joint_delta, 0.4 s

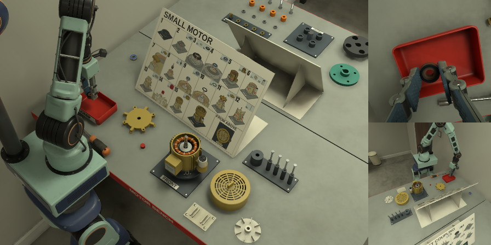R joints -18 30 29 126 -28 30 65, 310 262 83, 0 0 -100, 7 -100 0, 30. Torso joints 427. Base. Camera -344 -843 1458, 46 42 -78, 69 -73 1

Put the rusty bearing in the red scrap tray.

R483524471507475467516470 B500500500
